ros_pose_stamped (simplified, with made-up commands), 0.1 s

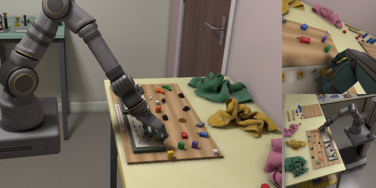R 481 -149 28, 13 15 -98, 66 -75 -3, 12, tips 15 22 91, 15 56 92, 5 38 52. Base. Camera 169 -1134 676, 23 88 -43, 97 -23 4
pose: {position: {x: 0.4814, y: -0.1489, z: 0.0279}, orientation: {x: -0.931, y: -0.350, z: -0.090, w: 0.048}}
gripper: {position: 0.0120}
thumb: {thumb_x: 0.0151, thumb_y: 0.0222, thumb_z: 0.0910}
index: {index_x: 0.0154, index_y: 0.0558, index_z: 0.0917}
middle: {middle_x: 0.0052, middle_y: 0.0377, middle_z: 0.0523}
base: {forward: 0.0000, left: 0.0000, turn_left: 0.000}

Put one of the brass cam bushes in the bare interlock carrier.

pose: {position: {x: 0.4813, y: -0.1488, z: 0.0276}, orientation: {x: -0.931, y: -0.350, z: -0.090, w: 0.048}}
gripper: {position: 0.0000}
thumb: {thumb_x: 0.0160, thumb_y: 0.0332, thumb_z: 0.0861}
index: {index_x: 0.0166, index_y: 0.0455, index_z: 0.0866}
middle: {middle_x: 0.0052, middle_y: 0.0377, middle_z: 0.0527}
base: {forward: 0.0002, left: -0.0002, turn_left: 0.000}
